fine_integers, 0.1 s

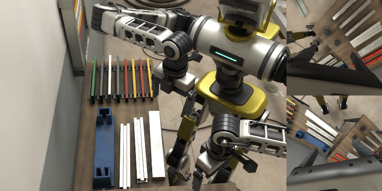R 338 -51 1117, 0 0 -100, 0 100 0, 110. L 420 149 1016, 0 0 -100, 98 -21 0, 110. Base. Camera 883 271 1790, -55 -43 -72, -62 78 0
33788,-5074,111721,-4,31415,3,11000,42022,14884,101560,24458,19710,-69,11000,0,0,0

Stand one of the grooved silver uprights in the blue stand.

33767,-5093,111726,-7,31415,3,11000,42030,14796,101583,24454,19707,-55,11000,4,0,-1172
